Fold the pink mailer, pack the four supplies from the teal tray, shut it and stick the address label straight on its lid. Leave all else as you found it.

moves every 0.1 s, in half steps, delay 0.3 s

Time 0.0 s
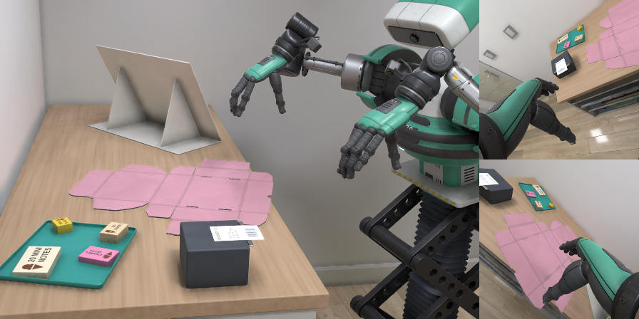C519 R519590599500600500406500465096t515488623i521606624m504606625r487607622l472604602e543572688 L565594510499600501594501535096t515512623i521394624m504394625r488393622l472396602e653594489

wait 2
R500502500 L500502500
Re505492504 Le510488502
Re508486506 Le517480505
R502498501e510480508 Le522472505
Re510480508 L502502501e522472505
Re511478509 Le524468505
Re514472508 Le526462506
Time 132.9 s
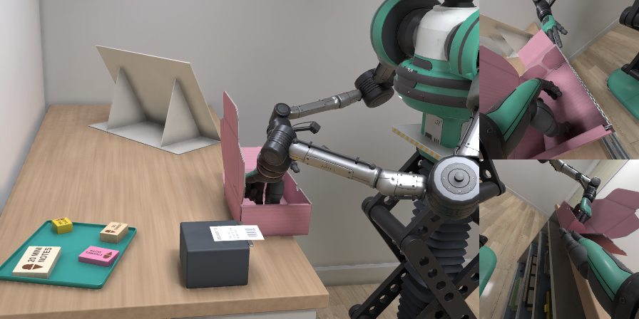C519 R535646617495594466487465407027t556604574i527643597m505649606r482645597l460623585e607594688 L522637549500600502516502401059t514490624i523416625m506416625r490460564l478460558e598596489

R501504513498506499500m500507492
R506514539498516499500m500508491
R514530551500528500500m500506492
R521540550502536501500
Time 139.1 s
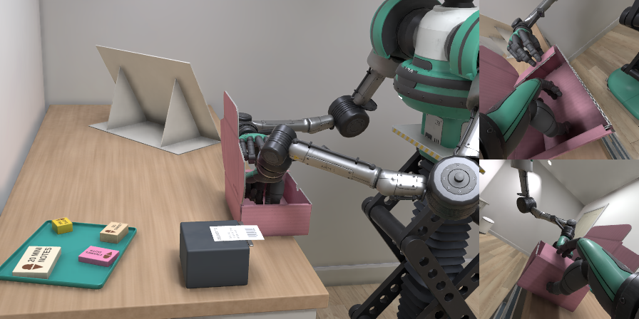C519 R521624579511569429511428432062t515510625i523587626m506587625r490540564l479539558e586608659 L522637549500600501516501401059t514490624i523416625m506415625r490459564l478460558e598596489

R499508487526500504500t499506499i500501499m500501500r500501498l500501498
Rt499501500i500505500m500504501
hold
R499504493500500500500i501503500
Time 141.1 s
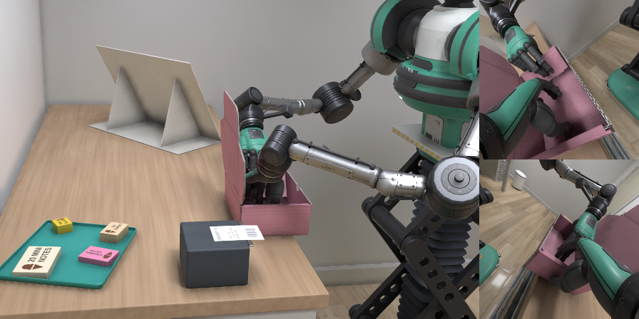C519 R520630579504598479516479404039t515522624i524576625m506576625r490540562l479540557e575599665 L522637549500600501516501401059t514490624i523416625m506415625r490459564l478460558e598597489

R496506505514500502500t500503500m500496500
R495506507513500501500t501503500i500496500m500496500
R495506507513500501500t500503499m500495499
R495506507514500502500t500503499i500495499m500495499
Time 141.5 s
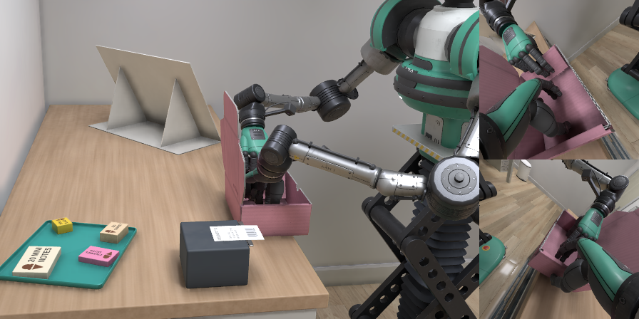C519 R520631580501599490516490402034t515526624i523574625m506574625r490540562l479540557e572598665 L522637548500600501516501401059t514489624i523416625m506415625r490460564l478460558e598597489

R493504506514502502500m500495499
R494504504513502501500
R494502504513500501500
R496502505513500499500
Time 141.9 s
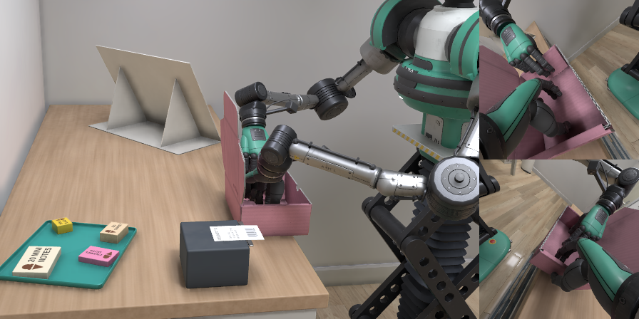C519 R520631581499600499517499401028t515529623i524573625m507572625r490541562l479540557e570597664 L522637548500600501516501401059t514489624i523416625m506415625r490460564l478460558e598597489

R494502504511500500500m499496499
hold
hold
R497502501 L497502501500500500500
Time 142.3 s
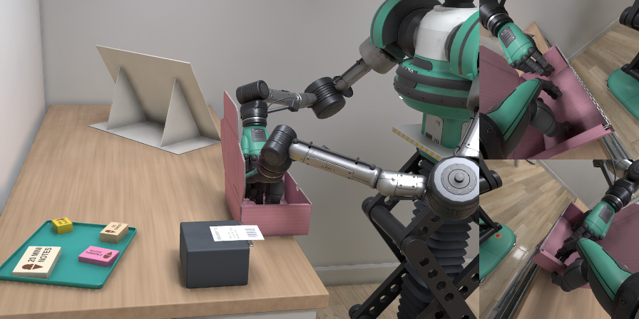C519 R520631581498600506516507402027t515530623i524572625m507572625r490541562l479540557e568596663 L522637548500600501516501401059t514489624i523416625m506415625r490459564l478460558e598597489

Rt500501500m500496499
Ri500497500
Rt500503500i500498500 L501502498m500499500
R500500500t500504500i500498500m500497500 L501502498
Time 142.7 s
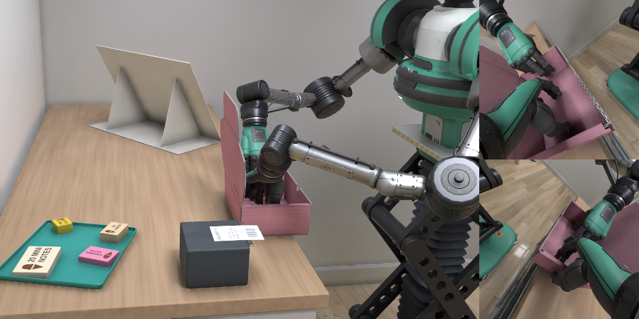C519 R520631581498600509516509402026t515529623i524570625m506570625r490540563l479540557e567595662 L522637549500600501516501401062t515492624i523414625m506414625r490460564l478460558e598597489

Rt500505499i500497499m500496499r499500499
Rt501507499i499496500m500495499l500500499 L501504498
R501500503502500501500t501508498i499495499m500494498 L504514495499500497500
R501498503504500502500t501509498 L507526492
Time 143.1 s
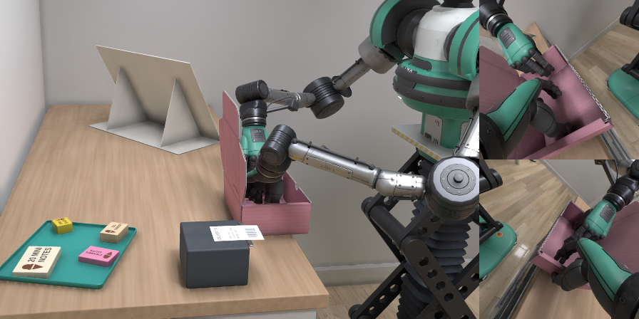C519 R520631581498600509516509402025t515530623i524569625m506569625r490540563l479540557e567595662 L522637549500600502516502401063t515492624i523414626m506413625r490459564l478460558e598597489

R501498503508500501500t501511497i500494499m500493498r500501499 L507528492
R500498500511500500500i500494499
R498498499508500501500t502511497i500493499m499492498l501500499 L507528494
Rt502513496i499492498m499491497
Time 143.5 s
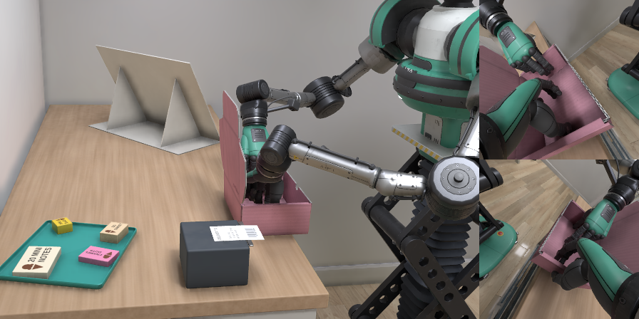C519 R520631582498599510516511402021t515532623i523568625m506568625r490540562l478540556e567595662 L522637548500600501516502401064t515492624i523413625m506413625r490459564l478460558e598596489

Rt502515495i499492498m499490497r500500499
Rt502516495i499491498m500489497
Rt502517494l500501499
Rt502518493i499490497m500488496
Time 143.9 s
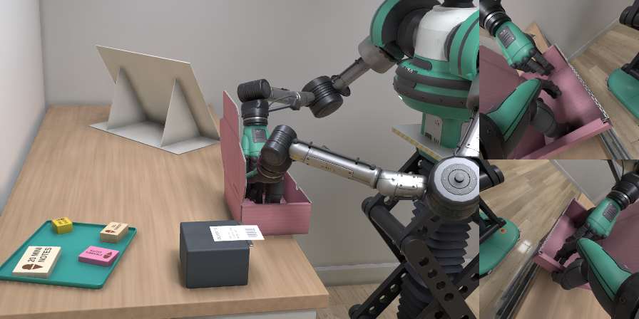C519 R520631582497599514516515402020t515533623i523567625m506567625r490541561l479540555e566595661 L522637548499600501516501401064t514491624i523413625m506412625r490459564l478460558e598596489

Rt502519493r500501499
Rt503520492i499489497m499487495
Rt503521492l500500499
R497500501501500498500t503522491i499489497m499486495r500500499
R498500504490500498500t503523491i498488497
R498500506478500495500t503524490i498488496m500486494
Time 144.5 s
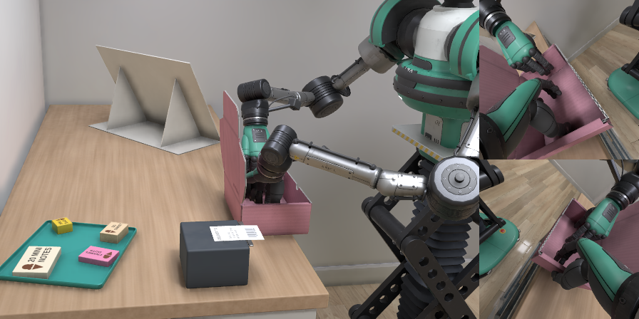C519 R520631582497599514516514402019t515533623i524566625m506567625r490542560l478541554e566595661 L522637548500600501516501401064t514491624i523413625m506412625r490459564l478460558e598597489

R498498506470500494500t504526489i498486496m500484494
R498498504468500493500
R498498504468500493500t504526489i499486496m499486494r500500499l501500499
R498500504466500493500t504528487m499487494r500500499
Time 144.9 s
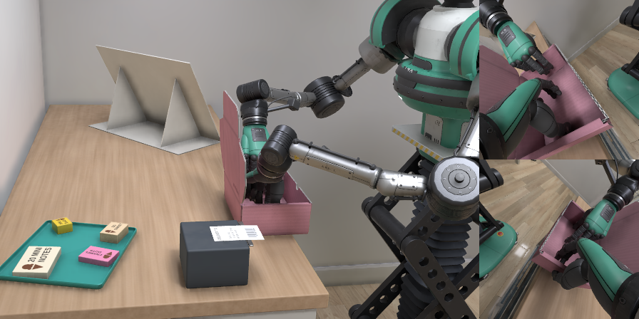C519 R520631582498600507516507402016t515535623i523565625m506565625r490542559l478541554e568596663 L522637548500600501516501401064t514491624i523413625m506412625r490459564l478460558e598597489

R498502504466502493500t505530486i499487495m499487494
R498502504466502493500t505531485i498488495r500500499
R498504504466502493500t505532485i498487495l500501499
R498504504466500493500t505532484m499486493
